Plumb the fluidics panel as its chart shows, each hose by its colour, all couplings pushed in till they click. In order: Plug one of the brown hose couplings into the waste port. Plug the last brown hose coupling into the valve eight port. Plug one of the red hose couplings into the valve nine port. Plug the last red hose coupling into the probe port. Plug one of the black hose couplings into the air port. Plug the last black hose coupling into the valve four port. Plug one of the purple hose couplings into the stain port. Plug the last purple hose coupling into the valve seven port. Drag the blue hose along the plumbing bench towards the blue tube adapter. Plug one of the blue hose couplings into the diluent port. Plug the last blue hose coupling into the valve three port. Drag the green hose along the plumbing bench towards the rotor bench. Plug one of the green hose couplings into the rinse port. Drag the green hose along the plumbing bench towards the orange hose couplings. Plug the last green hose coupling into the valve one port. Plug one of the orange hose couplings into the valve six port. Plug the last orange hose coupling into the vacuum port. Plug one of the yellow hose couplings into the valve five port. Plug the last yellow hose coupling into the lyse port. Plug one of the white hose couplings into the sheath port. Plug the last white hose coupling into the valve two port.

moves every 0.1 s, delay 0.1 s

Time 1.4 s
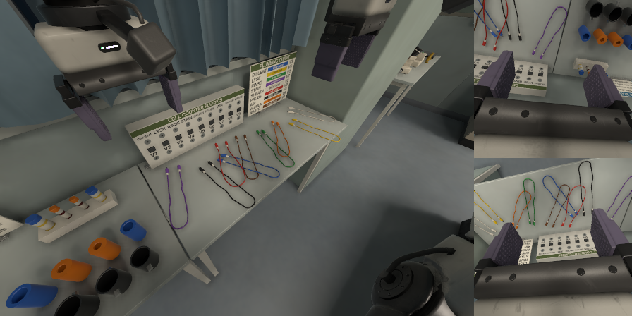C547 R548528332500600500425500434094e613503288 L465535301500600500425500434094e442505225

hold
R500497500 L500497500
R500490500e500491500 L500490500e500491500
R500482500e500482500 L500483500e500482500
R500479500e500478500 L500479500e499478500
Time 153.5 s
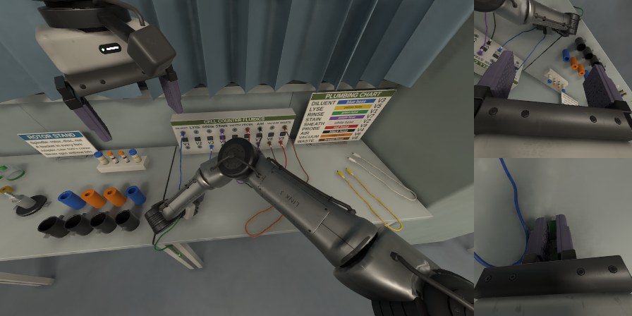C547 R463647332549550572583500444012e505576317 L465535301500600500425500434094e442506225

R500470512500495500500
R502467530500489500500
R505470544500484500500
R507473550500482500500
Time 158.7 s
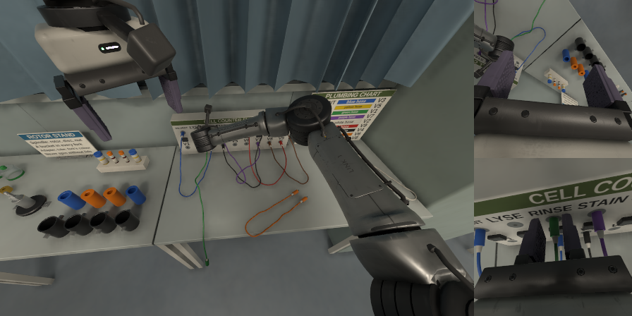C547 R468609390490548587599500511025e548558337 L465535301500600500425500434094e442506225

R502485466501492501500
R501491470502487502500
R500498478502483502500
R499502481502482502500
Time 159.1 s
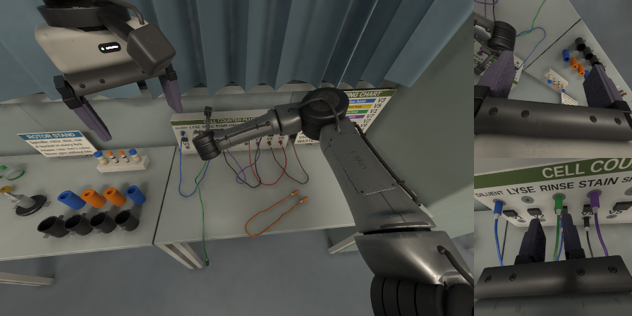C547 R468605377474546585596502528025e557555338 L465535301500600500425500434094e442506225

R499502482502481502500
R499502481502481502500e524501501
R499502481502481502500e522501500
R499503480502481503500e523504500
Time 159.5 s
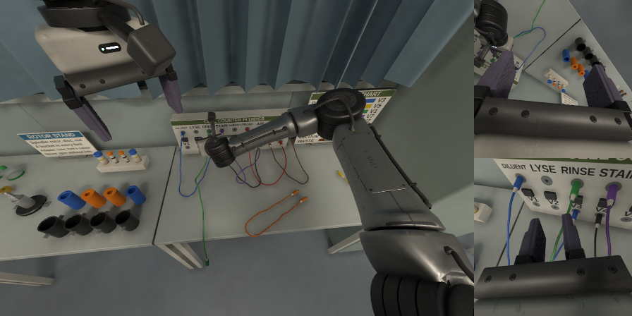C547 R468606369451542576584503553025e567556339 L465535301500600500425500434094e442506225

R499503480502481503500
R500502480502481502500
R500502480503481502500
R500502480502481503500
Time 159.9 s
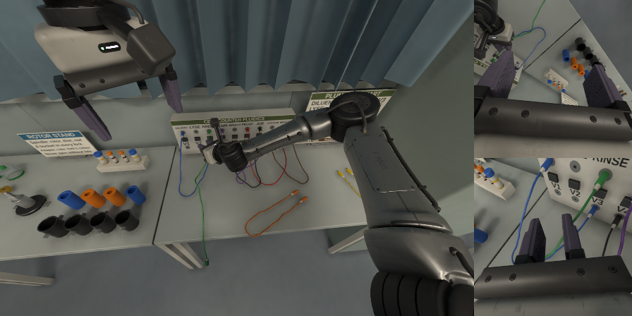C547 R468607360430538560566503575025e576559339 L465535301500600500425500434094e442506225

R500503480502481503500
R500502480502481502500
R500502479502482502500
R500502479502481503500
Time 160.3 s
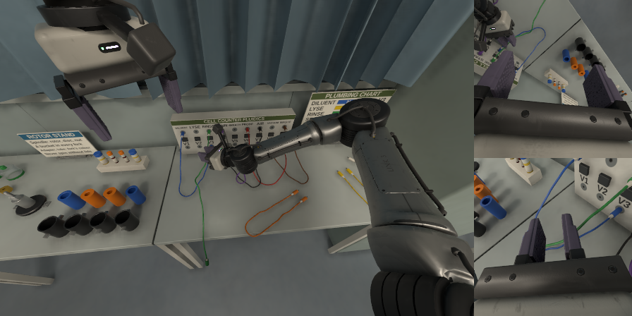C547 R468608352415533540543503590025e584563338 L465535301500600500425500434094e442506225

R501502479503481503500
R502503479503481502500
R501503479502481501500
R501505480501481500500
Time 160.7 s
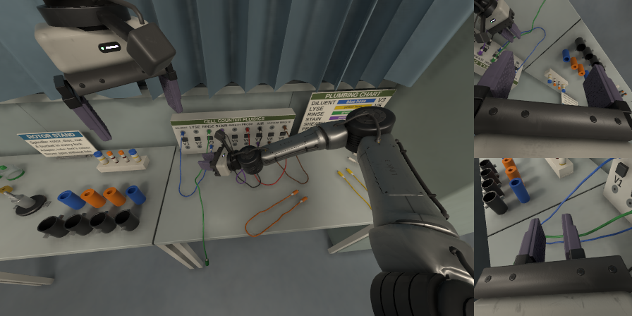C547 R469609342406530515516500599025e589568337 L465535301500600500425500434094e442506225

R501507481502481500500
R501509481502481499500
R501511481502482497500
R501511481502482496500
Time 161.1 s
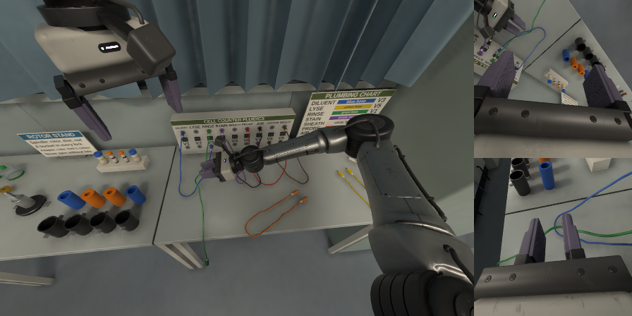C547 R469613334406532490489497599025e590572337 L465535301500600500425500434094e442506225

R501512481502481496500
R501512482501481496500
R501513482501481496500
R502513482502482496500
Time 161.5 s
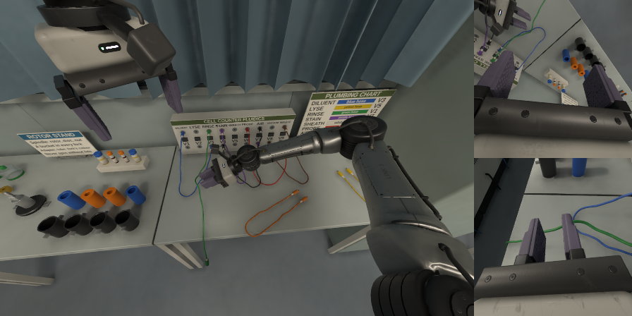C547 R470618326414538465461497592025e587574338 L465535301500600500425500434094e442506225

R502512482502482497500
R502512482502481497500
R502512482502481496500
R502512483502481496500
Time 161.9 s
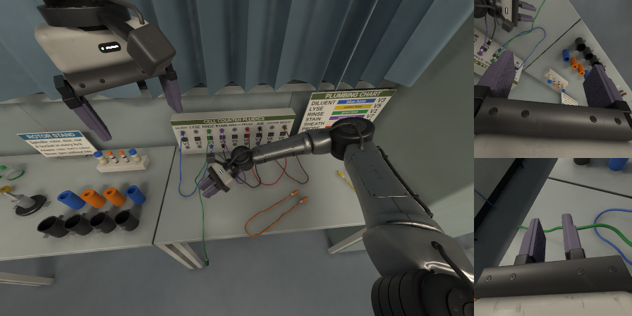C547 R471624318429543445438496578025e581576339 L465535301500600500425500434094e442506225

R503512483502482497500
R503512483501482497500
R503513483501481497500e479502502
R503512483502481497500e476500502
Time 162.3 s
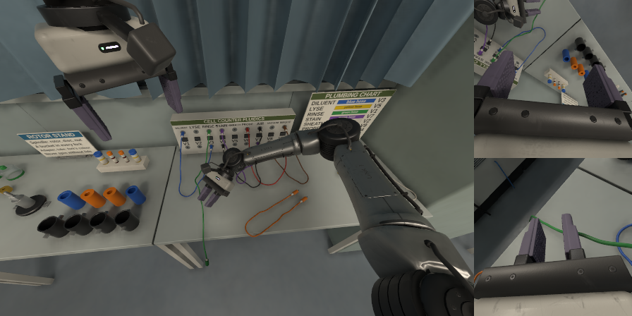C547 R473629311448547429419498558025e572577340 L465535301500600500425500434094e442506225

R503511484502482497500e478501501
R503509487501486498500e480501501
R502507491501490499500e486501500 Le500501500
R502504496500494499500
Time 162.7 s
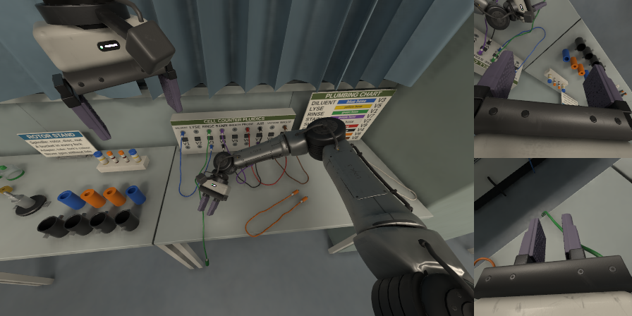C547 R474632306466550421408500539025e565577340 L465534301500600500425500434094e442505225

hold
R500502500
hold
hold
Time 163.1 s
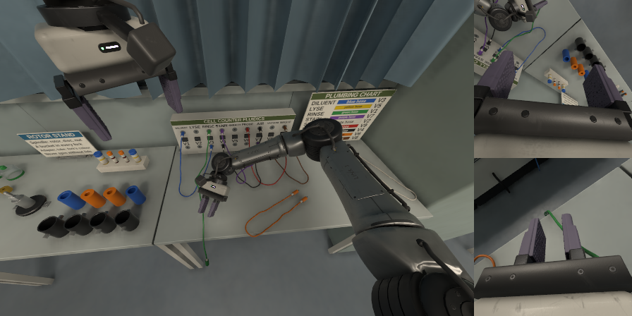C547 R474633305468550420407500537025e564578340 L465535301500600500425500434094e442506225

hold
R496509492
R492520483
R491525479
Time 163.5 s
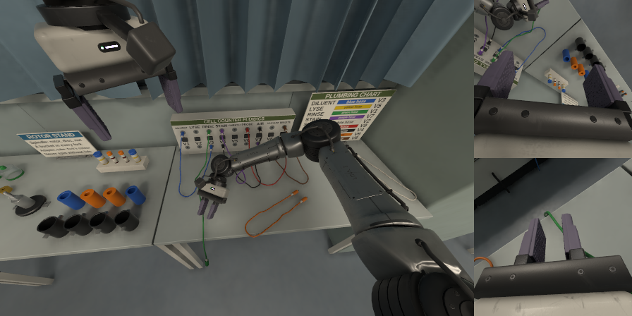C547 R472637302468550420407500537025e562580340 L465535301500600500425500434094e442506225

R492524481
R495521487501501500500
R497518492
R499511496
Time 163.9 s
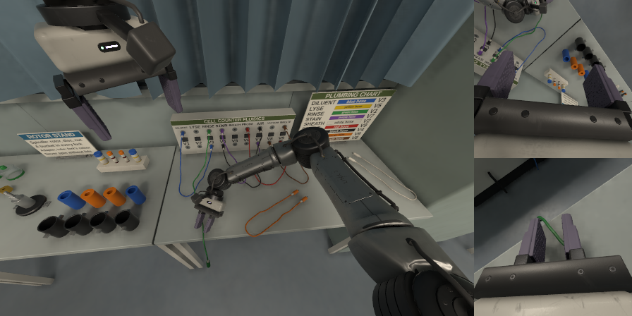C547 R470646296467551420407500538025e558586339 L465535301500600500425500434094e442506225

hold
hold
hold
hold
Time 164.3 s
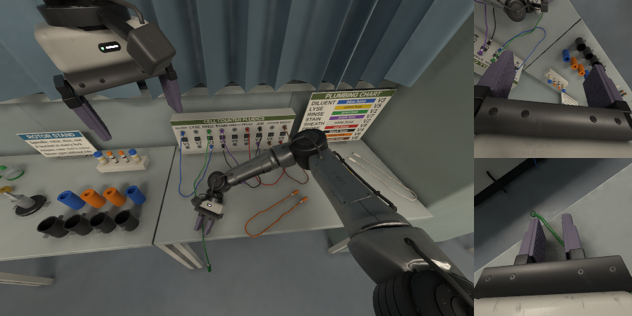C547 R470647295467550420407500538025e558586339 L465535301500600500425500434094e442506225

hold
hold
hold
hold
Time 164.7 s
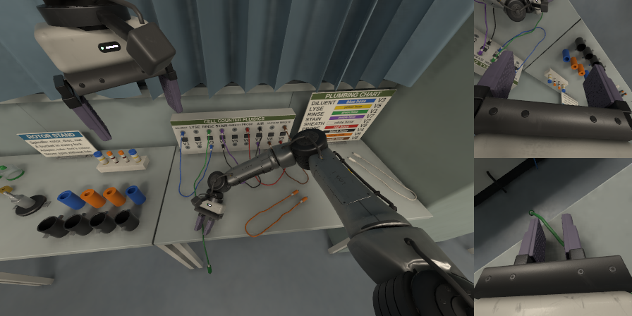C547 R470647295467550420407500538025e558586339 L465535301500600500425500434094e442506225

hold
hold
hold
R500501500500500500475
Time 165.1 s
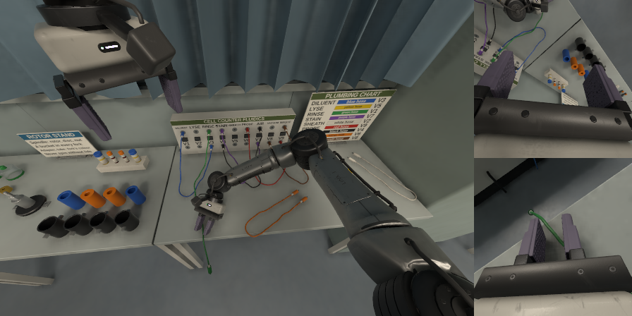C547 R470647295467550420407500538025e558586339 L465535301500600500425500434094e442506225

hold
hold
hold
hold
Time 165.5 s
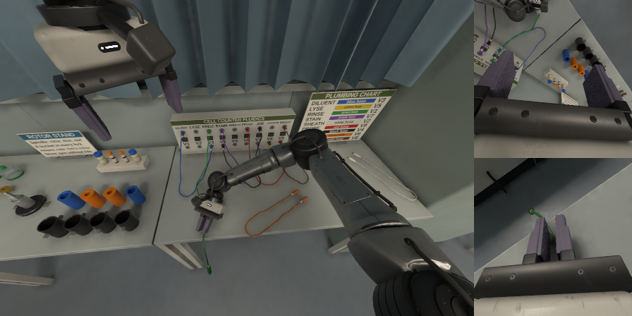C547 R470647296467550420407500538004e558586339 L465535301500600500425500434094e442506225

hold
hold
hold
hold
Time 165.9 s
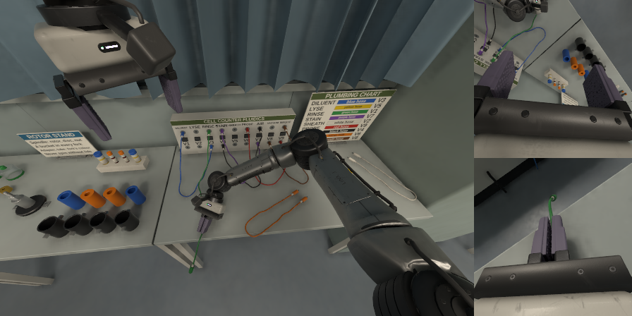C547 R470647296467550420407500538003e558586339 L465535301500600500425500434094e442506225

hold
R501497504
R505491511e505490502
R510487520500503500500
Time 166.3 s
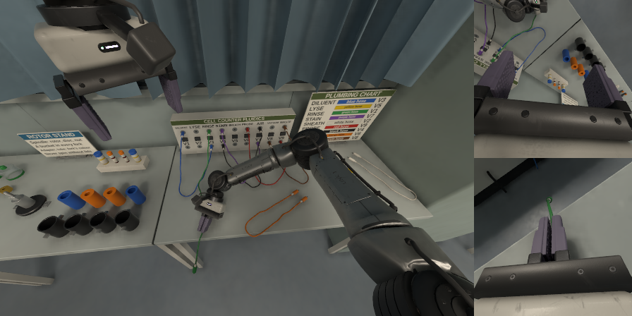C547 R471645298467550420407500538003e559584339 L465534301500600500425500434094e442506225

R516488526499507501500
R520492529498511501500
R523496529498513501500
R523497528499514501500
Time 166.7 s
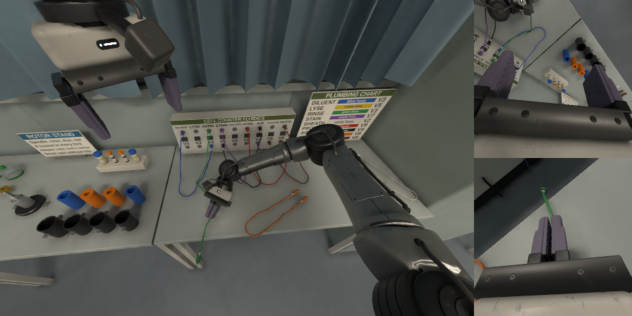C547 R478641309455549425414500551003e572582339 L465534301500600500425500434094e442505225

R523498525499515500500
R523500521499515500500e536495494
R524502516500514500500
R525503513500514500500
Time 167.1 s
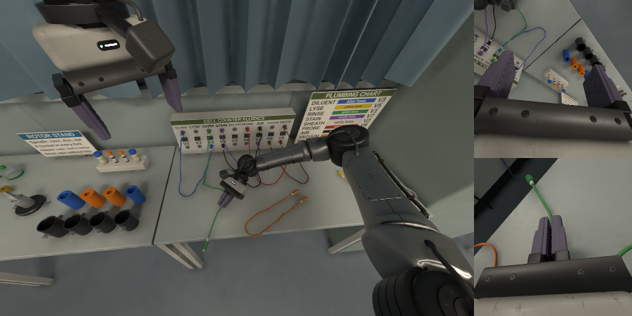C547 R488641319440548436427500568003e588582337 L465535301500600500425500434094e442506225

R525504510500515500500
R525504509500515499500
R526504509501514499500
R526503509501514499500
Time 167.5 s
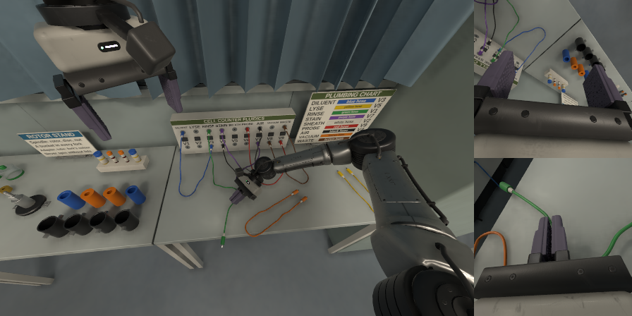C547 R499643323428549450443500582003e603581332 L465535301500600500425500434094e442506225

R526504509501515499500
R526504509500515500500
R526504508500514500500
R523504508500513499500
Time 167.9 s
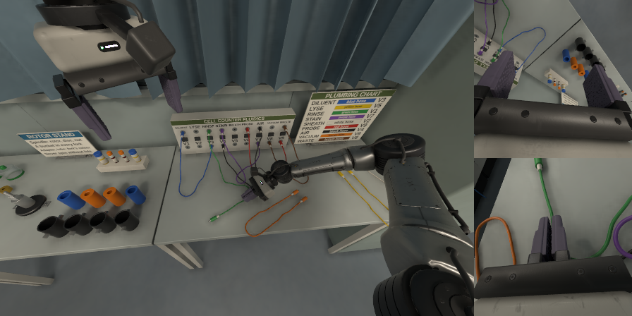C547 R510645327419549467462500593003e616580325 L465535301500600500425500434094e442506225

R518503507500510499500
R512502504500507500500
R505501502
hold
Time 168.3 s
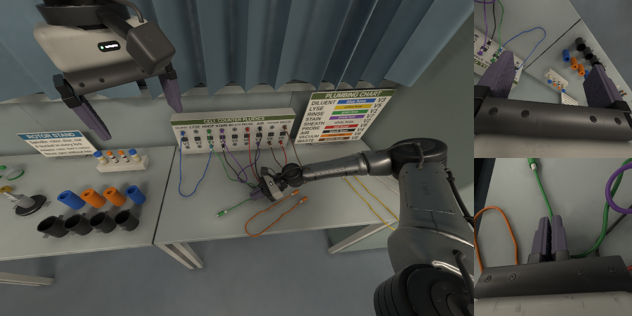C547 R516646329417550477473500596003e622580321 L465535301500600500425500434094e442506225

hold
R500500500
hold
hold
hold
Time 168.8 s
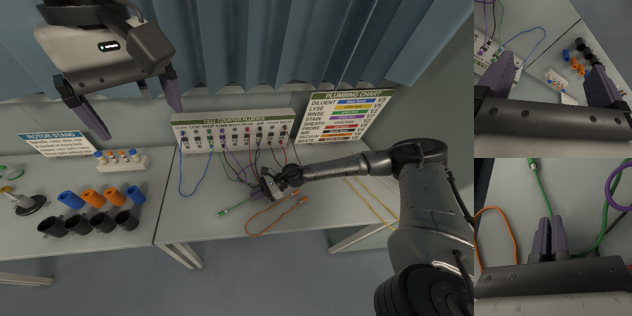C547 R516646329417550476473500596003e622580321 L465535301500600500425500434094e442506225

R500500500501500500524
hold
R500500500500500500500
hold
hold
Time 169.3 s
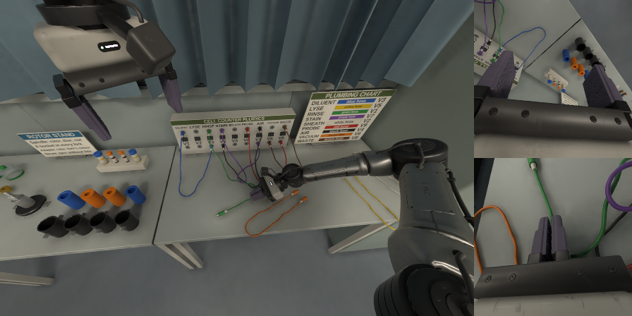C547 R516646329417550477473499596009e622580321 L465535301500600500425500434094e442506225

hold
hold
hold
R500494499
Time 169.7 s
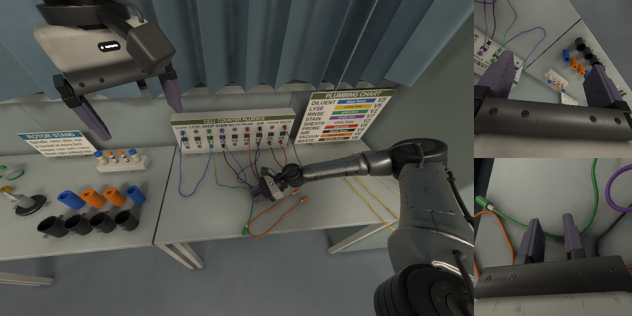C547 R516646329417550477473499596027e622580321 L465535301500600500425500434094e442506225

R499483499
R490478495500497498500
R476481488501493496500e483490514
R463487482502491495500e468489523
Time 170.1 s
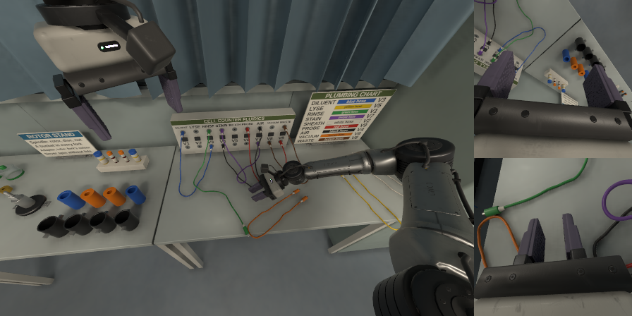C547 R513639327418552474470500595027e619577323 L465535301500600500425500434094e442505225

R458491480502490495500e459487527
R464495481502490495500
R474496486502493496500
R484497491501496498500
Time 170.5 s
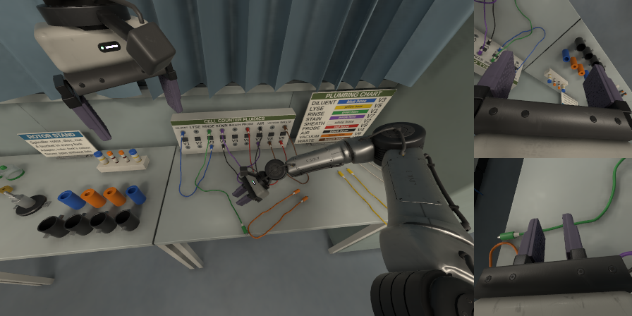C547 R498636319427558465457499590027e603572332 L465534301500600500425500434094e442506225

hold
hold
hold
hold
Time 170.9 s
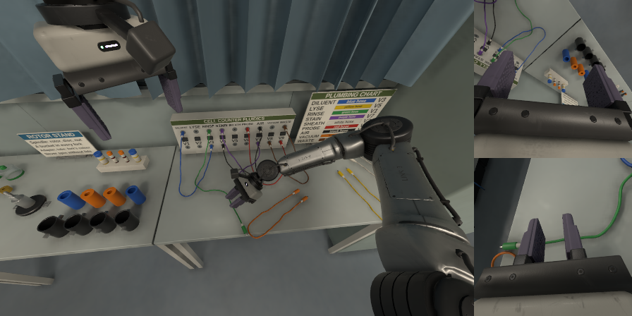C547 R495635318428559464455500589027e601571333 L465535301500600500425500434094e442506225

R500500499500495500493
R501500497500490500500
R502500495500486500500
R503500494499483500500
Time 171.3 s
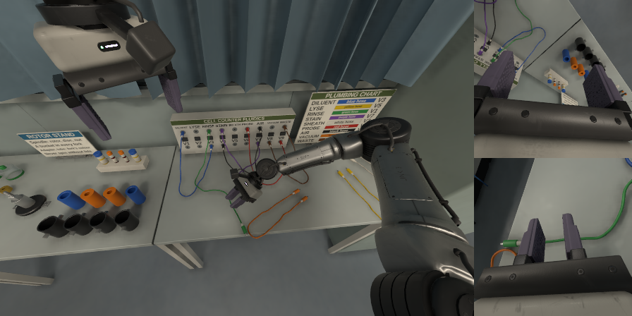C547 R495635317432559457446500584025e600573334 L465535301500600500425500434094e442506225

R503500494499481500500
R503500494500481500500
R503500494500482500500
R503500494500482500500e485501505
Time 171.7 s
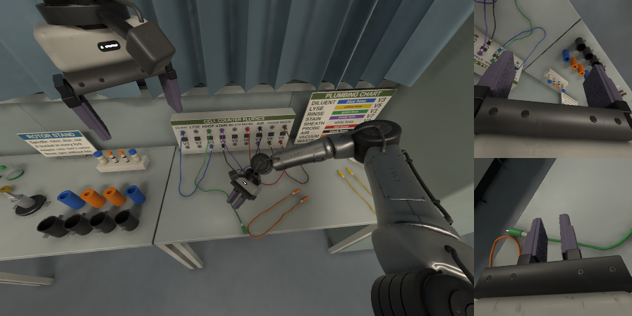C547 R497635314446559440426500567020e596575335 L465535301500600500425500434094e442506225

R504501494500481500500e482498506
R504501495500481500500
R504500496500482500500
R504500495500482500500
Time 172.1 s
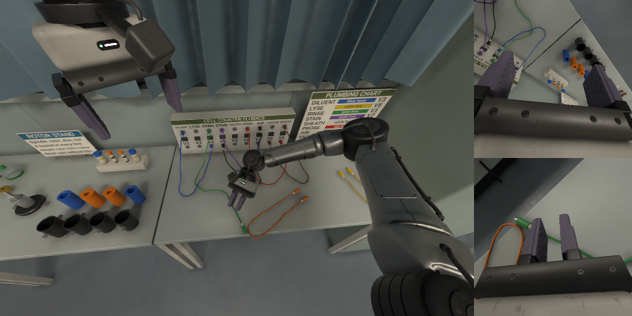C547 R498635312464559427410500544020e588575337 L465534301500600500425500434094e442505225

R504500495500482500500
R503500495500481500500
R504500495500481500500
R504501496500482500500
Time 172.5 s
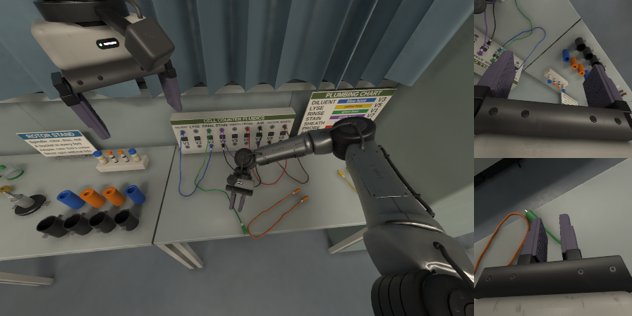C547 R500635310485559420402500518020e581575339 L465534301500600500425500434094e442505225

R504501496500482500500
R504500496500481500500e477496503
R504500496500481500500e480495502
R504500497500482499500
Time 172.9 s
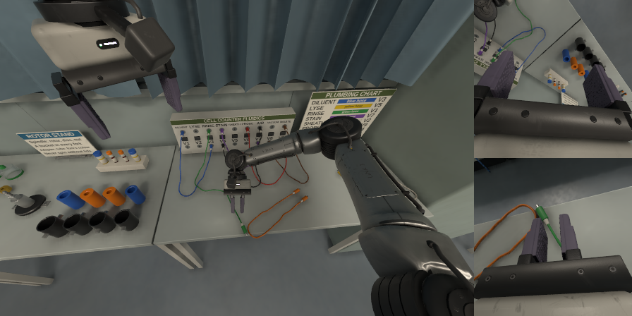C547 R502635308507559419400499490020e572575340 L465534301500600500425500434094e442505225

R504500497500482499500
R504501497500483500500
R503500498500486500500
R503500498500490500500
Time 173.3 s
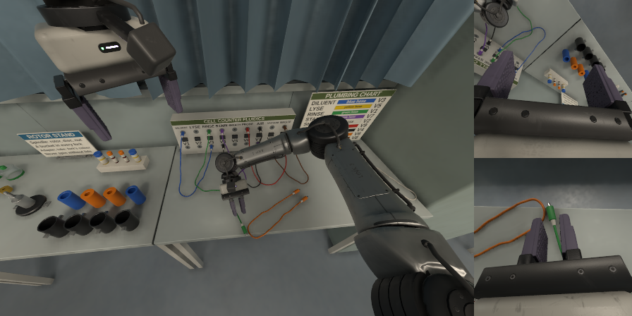C547 R503636307528559424406500466020e565576340 L465535301500600500425500434094e442506225

R502500499500494500500
hold
hold
R503508492497500499500
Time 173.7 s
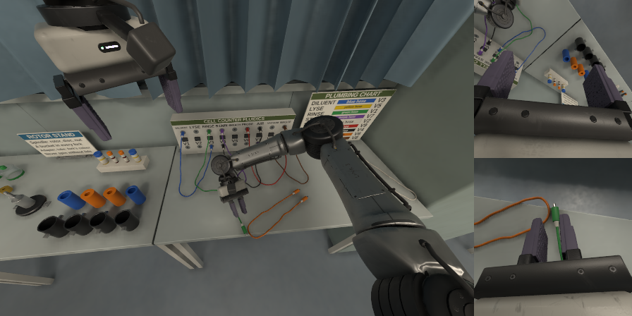C547 R504636307534559426409500458020e563576340 L465535301500600500425500434094e442506225

R506516484494500497500
R507520481493500497500
R506519484495500498500e496512499
R504518489497500499500e496509499
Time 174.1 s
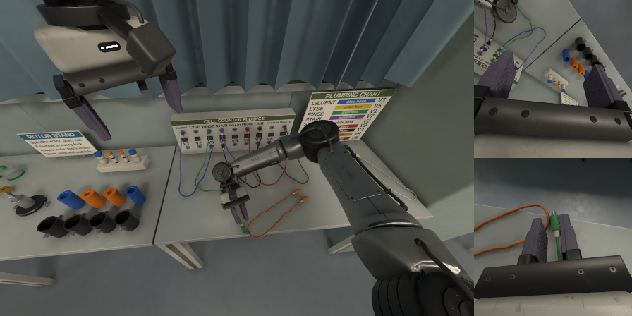C547 R506642301536551422409500458020e563581340 L465535301500600500425500434094e442506225

R502515493499500499500
R502509497
R501503499
hold
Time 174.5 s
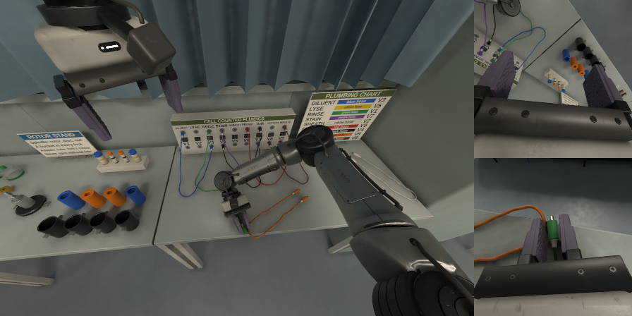C547 R507647298536550421409500458020e562584339 L465535301500600500425500434094e442506225

hold
R501501499500500501480
hold
hold
hold
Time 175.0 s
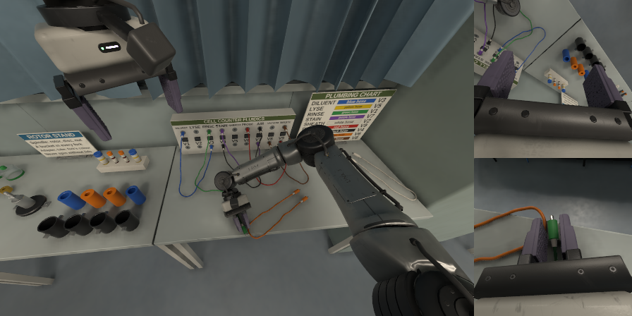C547 R508647298536550421409500458016e562584339 L465535301500600500425500434094e442506225

R500501499500500500500
hold
R499495500
R498483502500502500500
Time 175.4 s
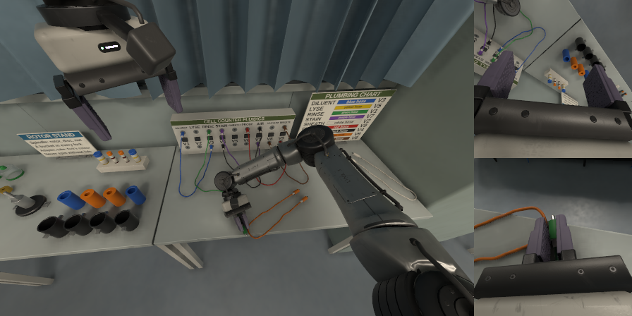C547 R508646298536550421409500458012e562583339 L465535301500600500425500434094e442506225

R495474504500506500500
R492474505500513500500
R490480503499517500500e518491500
R490487501498519500500e517493500 Le500500500
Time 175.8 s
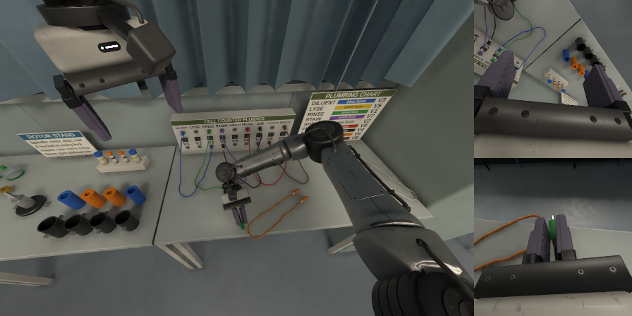C547 R504637300523550416404500473012e568579340 L465535301500600500425500434094e442506225

R490492500498519500500
R492494501499519499500
R492493501499519500500
R491495501499519500500
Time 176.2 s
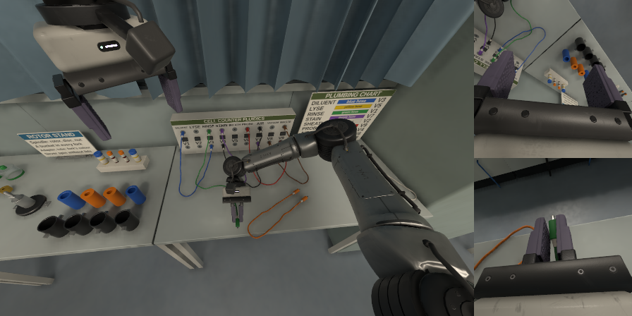C547 R501633300499548412400500501012e576578339 L465535301500600500425500434094e442506225

R489496502498519500500
R489496503498519500500
R488496503499519501500
R487496504499519501500e512497498
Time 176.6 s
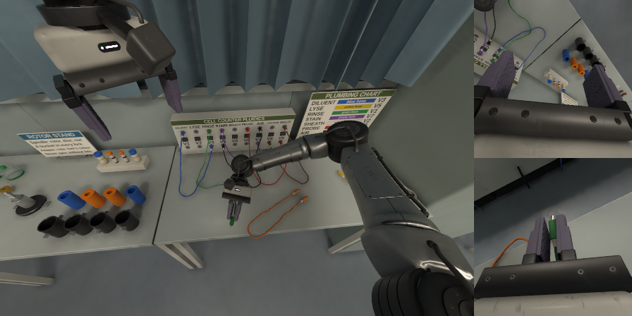C547 R496631301474546415404500529012e583579338 L465535301500600500425500434094e442506225

R486497505499518500500e510497498 Le500500500
R485496505499518500500e509499498
R484496505499519501500
R483498506499519501500
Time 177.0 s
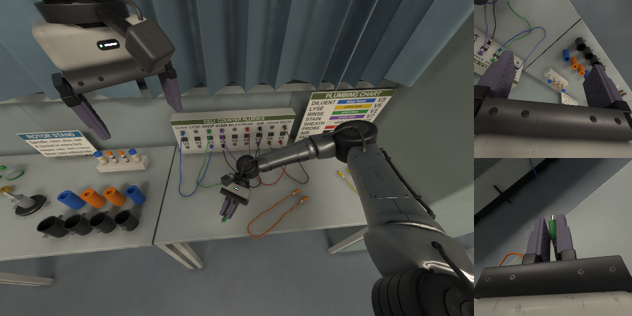C547 R489629303452544424416500554012e587577337 L465534301500600500425500434094e442506225

R483497507499519501500
R482497507499519501500
R481497508499519501500
R481498508500519501500
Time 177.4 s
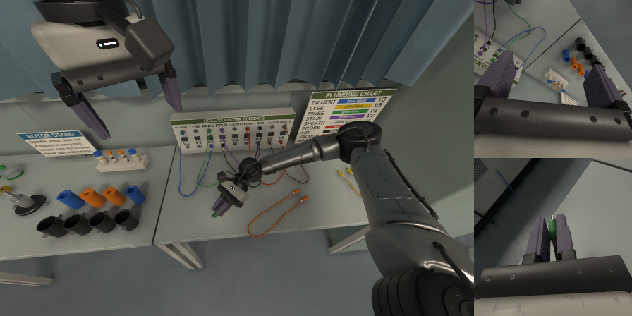C547 R481628306432543440434501575012e589578337 L465534301500600500425500434094e442505225

R482498509500519501500
R483498509499519501500
R483498510500519501500
R483498510500518501500
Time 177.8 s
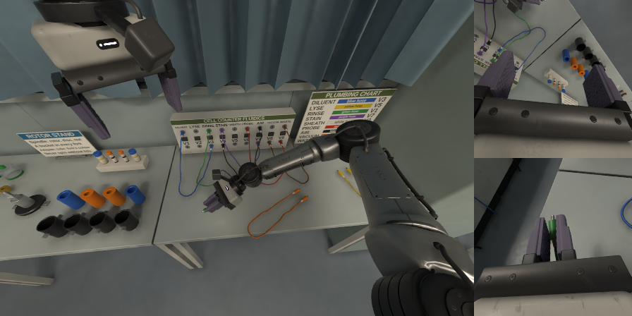C547 R474627310418541461458500591012e586576338 L465534301500600500425500434094e442505225

R484498511500518501500
R486498512500519500500
R487498513500519500500
R488499514500519500500e482486503
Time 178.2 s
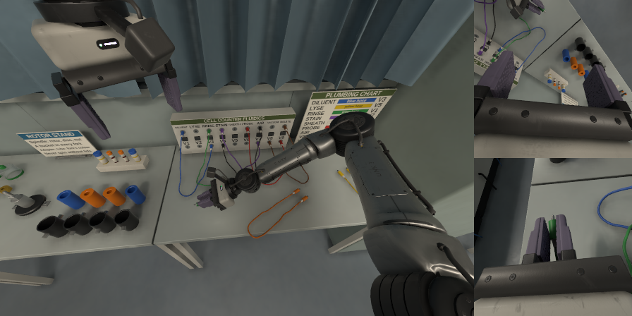C547 R467626315410541485484500599012e580570339 L465534301500600500425500434094e442505225

R488499515500519499500e479489502
R487499516501519499500
R488499517500519499500
R489498517500519499500
